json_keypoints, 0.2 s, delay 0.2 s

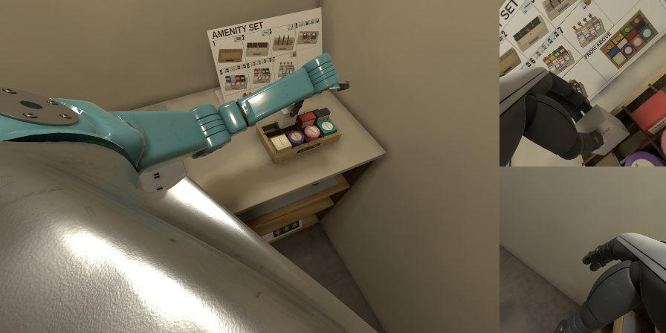R 138 -321 731, 0 0 -100, 88 -48 0, 96, tips 15 -12 123, 21 106 124, 4 106 125. L 565 283 978, -1 0 -100, -47 -88 0, 21, tips 17 -27 124, 24 -64 126, 6 -63 125. Base. Head 40 58. Camera 86 44 1469, 40 34 -85, 65 -76 0
{"right": {"points": [138.8, -320.2, 851.5, 87.3, -292.8, 731.7, 189.2, -348.3, 731.3], "thumb": [15.0, -12.0, 123.1], "index": [21.2, 105.6, 124.2], "middle": [4.1, 106.3, 125.3]}, "left": {"points": [565.8, 283.0, 1097.5, 555.3, 265.0, 977.5, 574.8, 301.6, 977.5], "thumb": [16.5, -27.1, 124.1], "index": [23.9, -63.8, 125.7], "middle": [5.8, -63.4, 124.9]}, "base": [0.0, 0.0, 0.000], "head": [0.702, 1.016]}

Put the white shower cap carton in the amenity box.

{"right": {"points": [138.8, -320.1, 851.7, 87.3, -292.6, 731.8, 189.2, -348.1, 731.5]}, "left": {"points": [571.8, 271.0, 1081.2, 565.2, 259.4, 961.2, 577.9, 282.9, 961.2], "thumb": [18.2, -44.3, 119.3], "index": [22.5, -54.2, 122.8], "middle": [5.6, -57.0, 122.3]}, "base": [0.0, -0.1, 0.000], "head": [0.699, 1.015]}
